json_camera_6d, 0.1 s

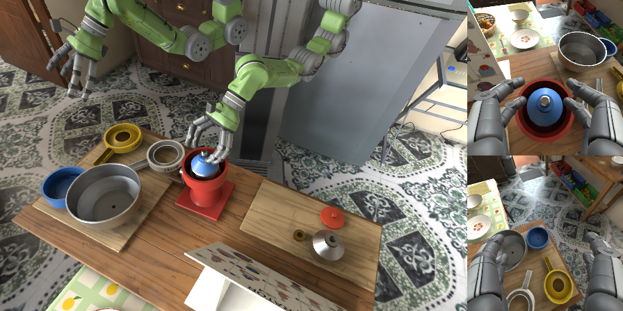R -452 -201 726, -57 80 21, -66 -59 46, 126, tips 18 -74 147, 18 74 147, -18 74 147, -18 -74 147. L -89 -12 748, -54 82 17, -71 -56 43, 65, tips 18 41 147, 18 -41 147, -18 -40 147, -18 40 147. Base. Camera 807, 5 -65 -76
{"right": {"position": [-0.452, -0.201, 0.726], "rotation": [-0.492, -0.121, -0.862, -0.661, -0.593, 0.460], "gripper": 0.126, "thumb": [0.018, -0.074, 0.147], "index": [0.018, 0.074, 0.147], "middle": [-0.018, 0.074, 0.147], "ring": [-0.018, -0.074, 0.147]}, "left": {"position": [-0.089, -0.012, 0.748], "rotation": [-0.447, -0.112, -0.887, -0.710, -0.559, 0.428], "gripper": 0.065, "thumb": [0.018, 0.041, 0.147], "index": [0.018, -0.041, 0.147], "middle": [-0.018, -0.040, 0.147], "ring": [-0.018, 0.040, 0.147]}, "base": [0.000, 0.000, 0.000]}

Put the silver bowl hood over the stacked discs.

{"right": {"position": [-0.452, -0.201, 0.726], "rotation": [-0.492, -0.121, -0.862, -0.661, -0.593, 0.460], "gripper": 0.126, "thumb": [0.018, -0.074, 0.147], "index": [0.018, 0.074, 0.147], "middle": [-0.018, 0.074, 0.147], "ring": [-0.018, -0.074, 0.147]}, "left": {"position": [-0.064, -0.026, 0.726], "rotation": [-0.425, -0.092, -0.901, -0.743, -0.533, 0.405], "gripper": 0.064, "thumb": [0.018, 0.040, 0.147], "index": [0.018, -0.041, 0.147], "middle": [-0.018, -0.040, 0.147], "ring": [-0.018, 0.041, 0.147]}, "base": [0.000, 0.000, 0.000]}
